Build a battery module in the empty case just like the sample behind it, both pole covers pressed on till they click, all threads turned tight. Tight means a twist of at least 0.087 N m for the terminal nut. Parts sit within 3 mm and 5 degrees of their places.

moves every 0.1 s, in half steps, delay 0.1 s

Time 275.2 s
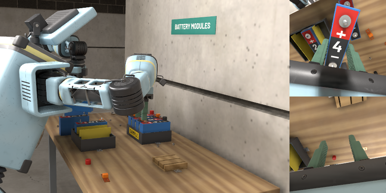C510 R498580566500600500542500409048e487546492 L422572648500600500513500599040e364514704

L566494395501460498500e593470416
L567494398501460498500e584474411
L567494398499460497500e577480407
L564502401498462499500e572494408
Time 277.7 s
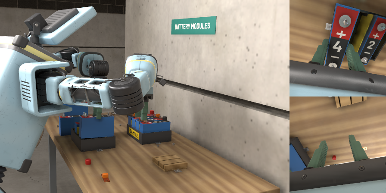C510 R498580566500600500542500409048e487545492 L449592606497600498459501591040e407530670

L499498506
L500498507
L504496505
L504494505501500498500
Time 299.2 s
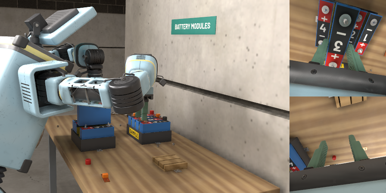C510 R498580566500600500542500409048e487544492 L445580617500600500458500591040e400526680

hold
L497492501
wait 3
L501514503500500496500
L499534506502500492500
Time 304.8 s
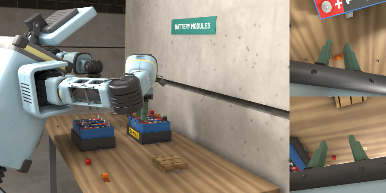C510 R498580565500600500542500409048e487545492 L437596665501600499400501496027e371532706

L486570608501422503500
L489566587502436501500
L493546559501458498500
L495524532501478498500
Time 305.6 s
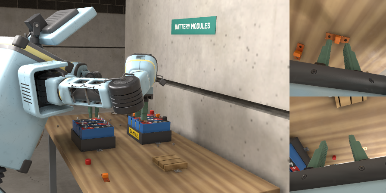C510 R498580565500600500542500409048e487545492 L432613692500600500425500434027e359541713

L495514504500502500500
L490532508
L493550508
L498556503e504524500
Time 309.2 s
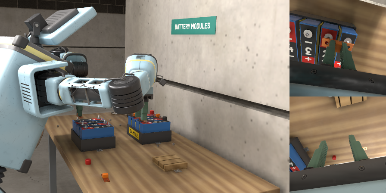C510 R498580566500600500542500409048e487545492 L425595628500600500460500592013e387531695

L500510500
L501512498
L501514498
L500516500
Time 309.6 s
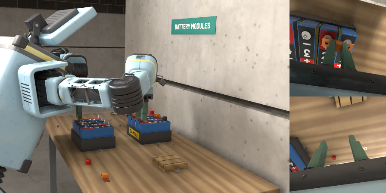C510 R498580566500600500542500409048e487545492 L425597629500600500460500592013e388532696

L502512501
L502508501
hold
L500502500499500497500
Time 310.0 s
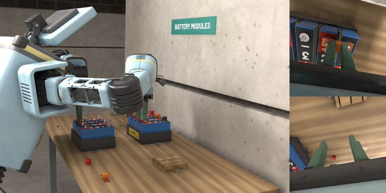C510 R498580566500600500542500409048e487545492 L425600629500600500460500592013e388534696

hold
hold
L502500501500500500510
L502500501500500500507
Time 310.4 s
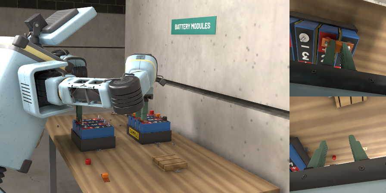C510 R498580566500600500542500409048e487545492 L425600628501600499460501592013e388534696

L500500500
hold
L500496500
L500482500
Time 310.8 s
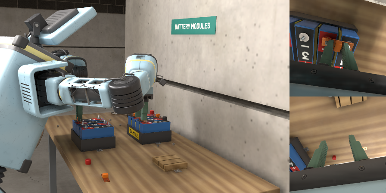C510 R498580566500600500542500409048e487545492 L425600629501600499460501592020e388534696

L500466500
L499468502
L500478507
L503488530
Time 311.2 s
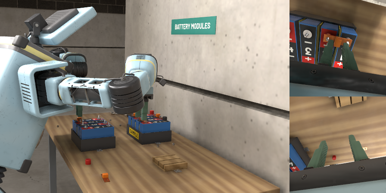C510 R498580565500600500542500409048e487545492 L425595629501600499460501592020e387531696

L509496559500500500507
L511500593499498502500
L515500619e429506548
L515500630500496500500
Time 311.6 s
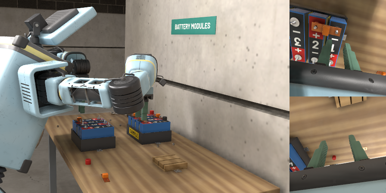C510 R498580565500600500542500409048e487545492 L427593641501600499460501592027e379532702

L517500630
L516500631502496501500
L516500631502496501500
L516500631500496500500
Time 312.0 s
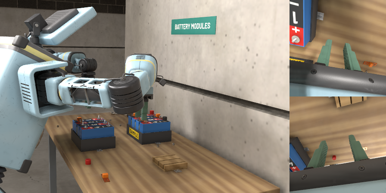C510 R498580566500600500542500409048e487545492 L430593670500600499457501590027e363534710

L518504632
L519522631500498500500e484512507
L518546628501496498500
L518568625
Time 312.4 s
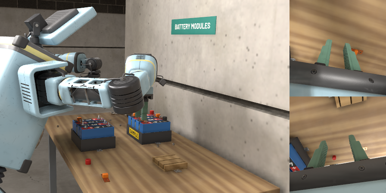C510 R498580566500600500542500409048e487545492 L433596699500600499455501589027e357537713

L517578611501498498500
L514566581502498501500
L509540547
L506518520
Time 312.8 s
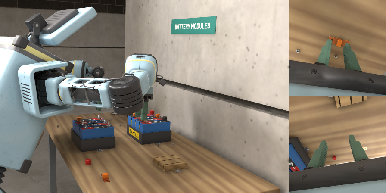C510 R498580566500600500542500409048e487545492 L435610723499600499453500588027e359546713

L503506507
L500502500501500498500
hold
hold
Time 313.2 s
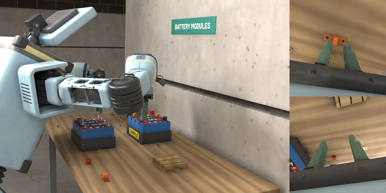C510 R498580566500600500542500409048e487545492 L436613726500600500453500588027e360547713

hold
hold
L514516504
L525534506500502500500
L520552502
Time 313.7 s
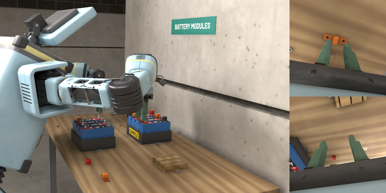C510 R498580565500600500542500409048e487545492 L437614726500600500453500588027e361548712

L511558502
L502546501
L500528500
L500512500
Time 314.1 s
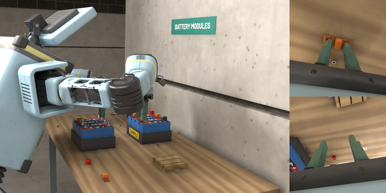C510 R498580566500600500542500409048e487545492 L439625727500600500454500589027e365553711

hold
hold
L500500500500500500473
hold
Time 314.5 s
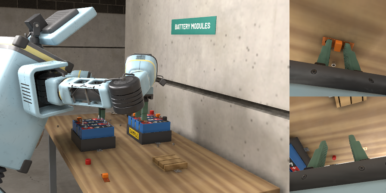C510 R498580566500600500542500409048e487545492 L439626727500600500454500589027e365554711

hold
hold
L502498497
L504482481
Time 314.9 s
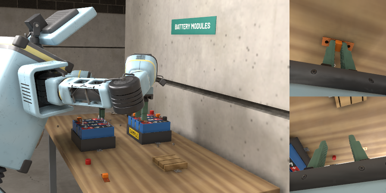C510 R498580566500600500542500409048e487545492 L439626727500600500454500589013e366554711

L505458461
L510430426
L512410395500502500500e503446499
L513400377
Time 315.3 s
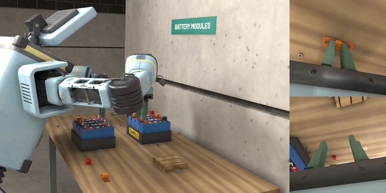C510 R498580566500600500542500409048e487545492 L441615715501600500454500589013e365550711

L515402371499502502500
L516418369499502502500
L517436368499502502500
L519464369499502502500
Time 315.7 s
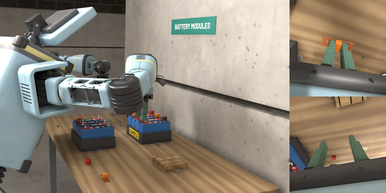C510 R498580566500600500542500409048e487545492 L445596687500600500455500590013e369538708

L518488370500502500500e559480461
L518500370500502500500
L518500370500502500500
L517500372
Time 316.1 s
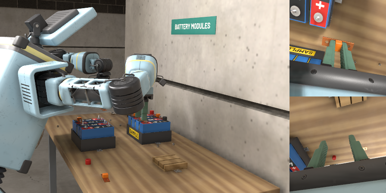C510 R498580566500600500542500409048e487545492 L450593658500600500457500590013e382534700

L516500374500502500500
L515500394
L511502420498502499500
L506506452
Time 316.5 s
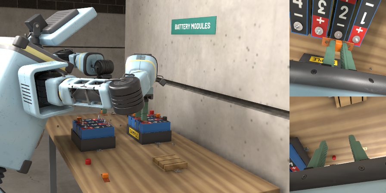C510 R498580565500600500542500409048e487545492 L454593633500600501458499591013e396533687

L502512480
hold
hold
L500500500
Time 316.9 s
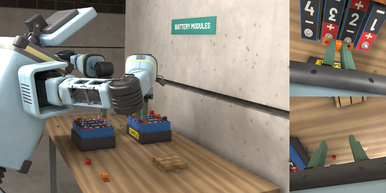C510 R498580566500600500542500409048e487545492 L454595628500600500458500591013e400534683

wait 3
L501506503
L501512503500498500500
L501516503
L502516501
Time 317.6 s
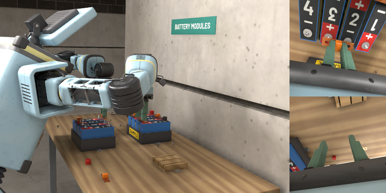C510 R498580566500600500542500409048e487545492 L454596629500600500458500591013e400535684

L500516500
L502516501
L502512501
L502508501
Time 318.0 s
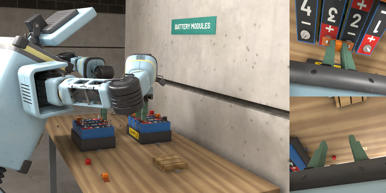C510 R498580565500600500542500409048e487545492 L454599629500600500457500590013e400536684

L502506501
hold
hold
hold
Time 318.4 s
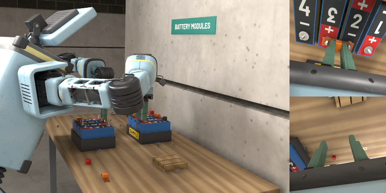C510 R498580565500600500542500409048e487545492 L454601629500600500457500590013e400537684

L502500501500500500510
L502500501500500500507
hold
hold
L498488499
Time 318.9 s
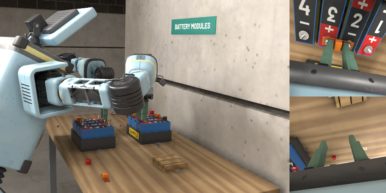C510 R498580566500600500542500409048e487545492 L454601629500600500457500590020e400537684

L498470499
L496446502
L491424511
L475422529
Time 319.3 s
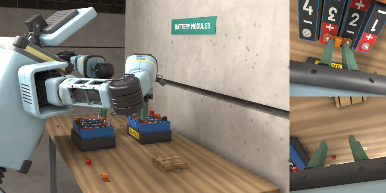C510 R498580566500600500542500409048e487545492 L454594629500600500457500590020e399534684

L451442554
L432468578e425478569
L420488594
L414498600
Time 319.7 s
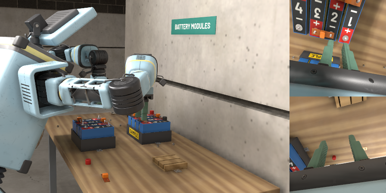C510 R498580565500600500542500409048e487545492 L444581640501600500457501590020e388527694

L414502600
L415502598
L415502598e380512551
L415500598e375512541
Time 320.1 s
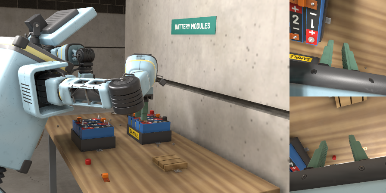C510 R498580566500600500542500409048e487545492 L425581661501600499457501590020e364529709

L415500598e374520531
L415502598e376522519
L415500598e378524508
L416500596e382524499
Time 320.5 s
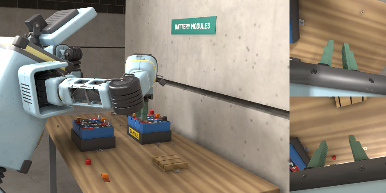C510 R498580566500600500542500409048e487545492 L406581683500600500457501590020e336533715

L416500596e387524490
L420498594e398522483
L423502589e412522479
L439500570e434516481
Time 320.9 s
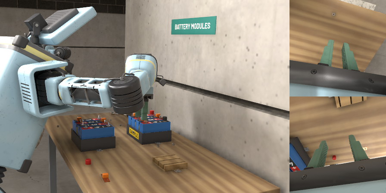C510 R498580566500600500542500409048e487545492 L387581704500600500457500590020e311538713

L459498548
L480500525
L492500509500500500500
L499500502
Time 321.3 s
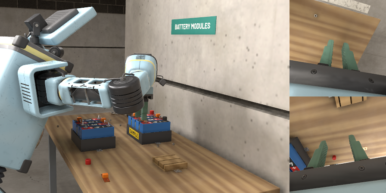C510 R498580566500600500542500409048e487545492 L377581715500600500457500590020e301541710

hold
hold
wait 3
L503500499
hold
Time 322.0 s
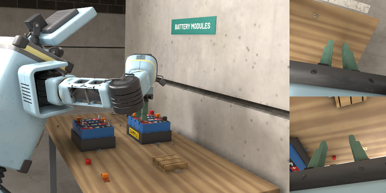C510 R498580566500600500542500409048e487545492 L377581715500600500457500590020e301541709

hold
hold
B500502497
B499507487
B499515473
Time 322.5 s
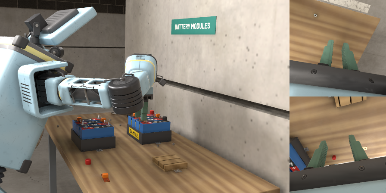C510 R498580565500600500541500409048e487545491 L378581715500600500458500591020e302541710

L496502502 B499523461
B499528453
B499531448
B499532446
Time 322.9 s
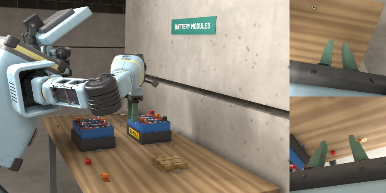C510 R488580556500600500530500405048e471545485 L388581720500600500469500595020e310541722

B498529449
B498525456
B499519467
B500511480
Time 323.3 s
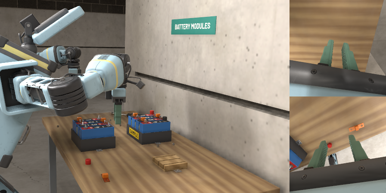C510 R475580547500600500516500401048e447545479 L400581724500600500484500599020e324541738

hold
hold
hold
hold
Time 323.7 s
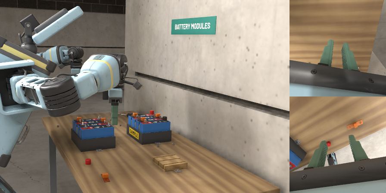C510 R474580546500600500513500401048e441545479 L402581724500600500486500599020e328541742

hold
hold
hold
R498514485500496500500
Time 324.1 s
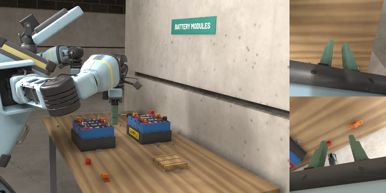C510 R474580546500600500513500401048e441545479 L402581724500600500486500599020e328541742

R495532466500490500479
R490556443500482500500
R489574426500478500500
R489584430500480500500
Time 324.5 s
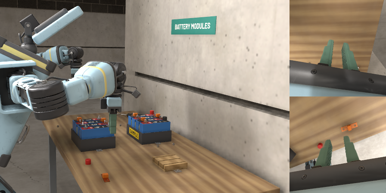C510 R473589537500600500523500403027e434546474 L402581725500600500486500599020e328541742

R492586448500484500500
R496580472
R499570490500498500500
R501550498
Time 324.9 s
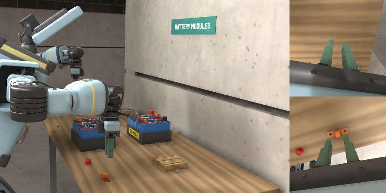C510 R471607527500600500532500405027e423548468 L402581724500600500486500599020e328541742

R500530500
R500514500
hold
hold
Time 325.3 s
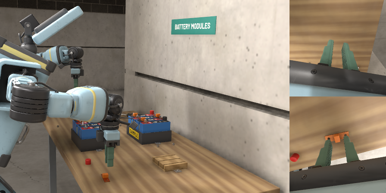C510 R472613527500600500532500405027e423548468 L402581724500600500486500599020e328541742

R489512503
R480528502
R483544501
R493550500501502498500
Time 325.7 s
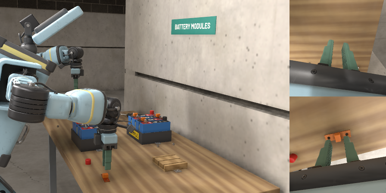C510 R469617527500600500532500405027e422548468 L402581724500600500486500599020e328541742

R497540501
R498524499
R500510500
R500504500
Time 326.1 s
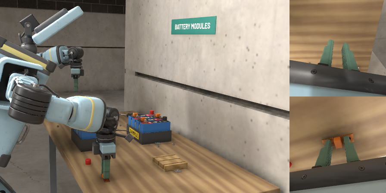C510 R468625527500600500531500405027e423548468 L402581724500600500486500599020e328541742

hold
hold
R500498500500500500473
hold
R500500500
